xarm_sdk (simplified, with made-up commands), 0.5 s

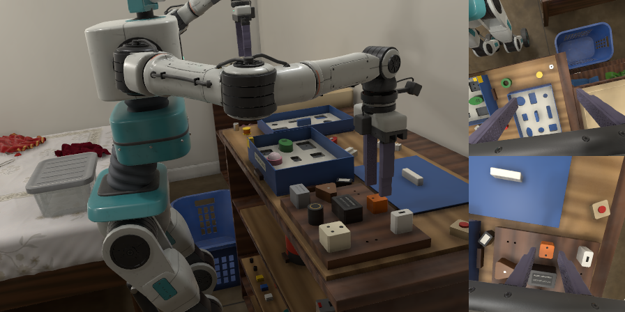R 514 -362 92, 0 0 -100, 9 -100 0, 48. L 369 392 290, 0 0 -100, 0 100 0, 128. Base. Camera 132 -1187 510, 10 93 -35, 99 -14 -10
right.set_servo_cartesian([514.1, -362.4, 92.1, -179.8, 0.0, 5.0])
right.set_gripper_position(321)
left.set_servo_cartesian([369.3, 391.7, 290.2, -180.0, 0.0, -180.0])
left.set_gripper_position(850)
base.move(0.0, 0.0, 0.0)

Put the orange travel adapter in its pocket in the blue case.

right.set_servo_cartesian([513.3, -361.8, 76.9, -179.9, -0.1, 4.9])
left.set_servo_cartesian([369.4, 391.8, 290.2, -180.0, 0.0, -180.0])
